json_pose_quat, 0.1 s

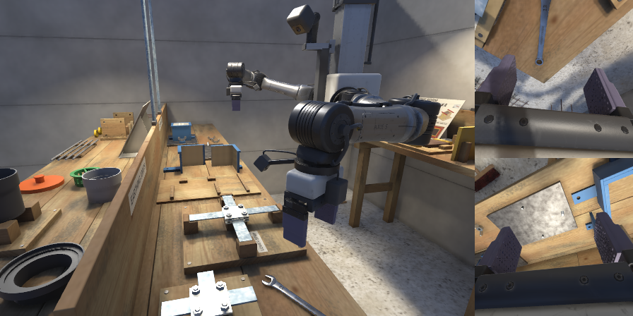R 483 -84 263, 0 0 -100, 0 100 0, 94. L 340 804 153, 0 0 -100, -72 -69 0, 86. Base. Camera 462 1196 394, 1 -96 -29, -100 -1 0
{"right": {"position": [0.483, -0.084, 0.263], "rotation": [0.000, 0.000, 1.000, 0.000], "gripper": 0.094}, "left": {"position": [0.340, 0.804, 0.153], "rotation": [0.001, 0.920, -0.392, 0.001], "gripper": 0.086}, "base": [0.000, 0.000, 0.000]}

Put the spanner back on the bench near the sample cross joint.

{"left": {"position": [0.362, 0.796, 0.110], "rotation": [0.000, 0.920, -0.392, 0.001], "gripper": 0.051}}
